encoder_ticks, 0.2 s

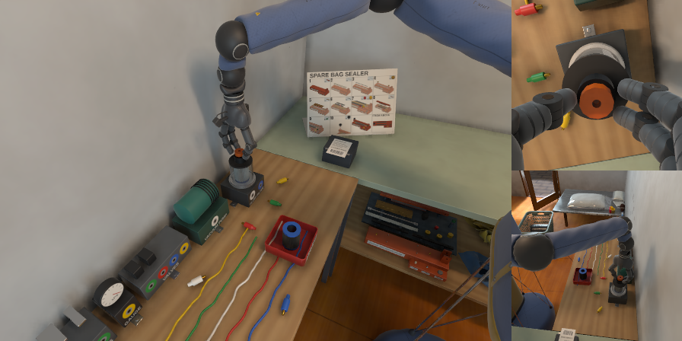R joints 110 15 -113 79 -76 22 165, 885 -26 200, 0 0 -100, 98 -20 0, 39, tips 0 -32 177, 15 30 178, -15 28 178. Torso joints 680. Camera 398 528 725, 46 -61 -64, -82 -58 -5
3298,2213,757,2946,1187,2301,3921,39,0,-32,177,15,30,178,-15,28,178,680

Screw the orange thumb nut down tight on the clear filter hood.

3299,2213,757,2946,1186,2302,3920,42,0,-35,177,15,34,178,-15,33,178,680
